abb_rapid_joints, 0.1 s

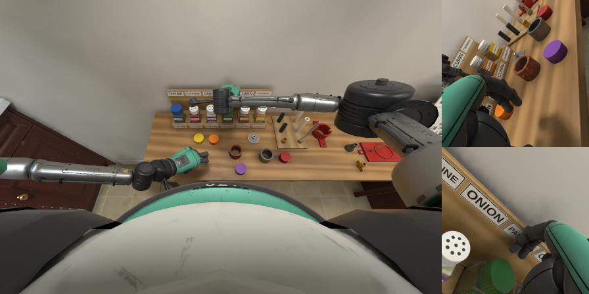R joints 66 21 -97 92 15 -81 87, 518 -33 940, 19 -20 -96, 98 -6 21, 56, tips 15 11 125, 24 82 125, 6 82 125, -10 40 66, -21 39 59. L joints 62 64 -123 129 -30 -31 73, 266 93 878, 28 -9 -96, -49 84 -23, 53, tips 15 -13 124, 24 -81 125, 6 -81 125, -10 -40 66, -21 -39 60. Torso joints 396. Base. Head 0 63. Camera 68 0 1434, 44 0 -90, 0 -100 0
T_ROB_R: MoveAbsJ [66.4,21.2,-97.1,91.8,15.3,-80.7,87.1], vmax, fine, tool0;
T_ROB_R: g_MoveTo 55.6;
T_ROB_R: Set_thumb [14.8,11.1,124.8];
T_ROB_R: Set_index [24.0,81.9,125.4];
T_ROB_R: Set_middle [6.3,81.6,125.0];
T_ROB_R: Set_ring [-9.9,40.4,66.1];
T_ROB_R: Set_little [-21.5,39.2,59.3];
T_ROB_L: MoveAbsJ [61.5,64.2,-123.1,129.3,-30.5,-31.3,73.3], vmax, fine, tool0;
T_ROB_L: g_MoveTo 53.0;
T_ROB_L: Set_thumb [15.1,-12.8,124.1];
T_ROB_L: Set_index [24.1,-80.8,125.4];
T_ROB_L: Set_middle [5.7,-81.0,125.4];
T_ROB_L: Set_ring [-10.1,-40.4,66.3];
T_ROB_L: Set_little [-21.1,-38.8,59.8];
Set_torso [396.2];
Set_base [0.0,0.0,0.0];
Set_head [-0.1,63.0];

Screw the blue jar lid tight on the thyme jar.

T_ROB_R: MoveAbsJ [66.3,21.0,-97.1,91.2,15.2,-80.4,87.1], vmax, fine, tool0;
T_ROB_R: Set_thumb [14.4,10.5,124.5];
T_ROB_R: Set_index [24.1,82.1,125.4];
T_ROB_R: Set_middle [6.3,81.9,125.0];
T_ROB_R: Set_ring [-10.0,40.4,66.0];
T_ROB_R: Set_little [-20.8,39.3,58.8];
T_ROB_L: MoveAbsJ [61.6,64.2,-123.1,129.3,-30.4,-31.3,73.3], vmax, fine, tool0;
T_ROB_L: Set_thumb [14.8,-12.9,124.9];
T_ROB_L: Set_middle [5.2,-81.0,125.3];
T_ROB_L: Set_ring [-10.1,-40.7,66.0];
T_ROB_L: Set_little [-20.7,-38.7,59.7];
Set_base [0.0,-0.1,0.0];
